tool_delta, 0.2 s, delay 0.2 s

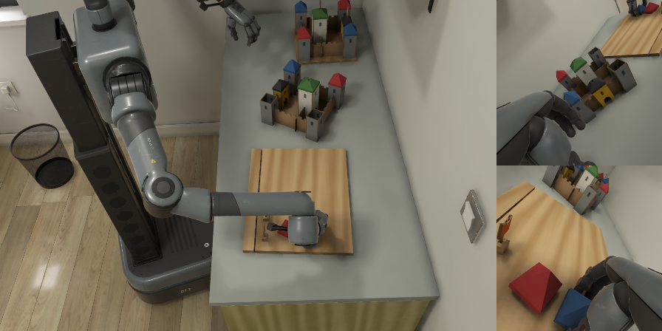R 81 1197 713, 0 100 0, 42 0 91, 46, tips 17 14 124, 26 77 125, 6 77 125, -13 40 66. L -105 1041 1467, 1 100 0, -86 0 51, 45, tips 17 -16 123, 26 -78 124, 6 -78 124, -15 -78 121. Base. Camera 1232, -6 77 64, 100 8 0

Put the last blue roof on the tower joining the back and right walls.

R500500494500500500483t501512499i500494499m500493499r500500495 L500500500500500500501t500500500i500500500m500500500r500499500 B500500500
